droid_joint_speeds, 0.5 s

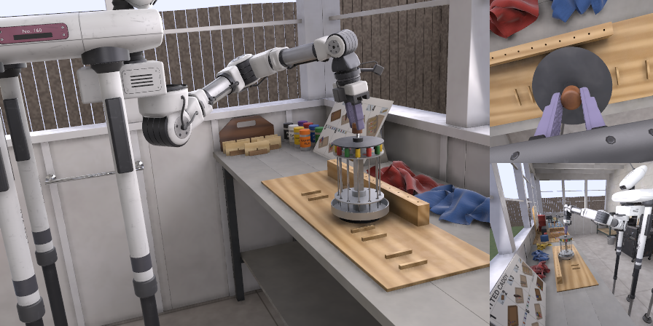R joints -40 107 78 101 80 94 -63, 747 -114 1122, 18 0 -98, -1 -100 0, 26. Torso joints 686. Base. Camera 111 -1238 1376, 25 93 -26, 96 -28 -8

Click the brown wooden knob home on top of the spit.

[0.00, 0.00, 0.00, 0.00, 0.00, 0.00, 0.00, 0.85, 0.000, 0.000, 0.000, 0.000]
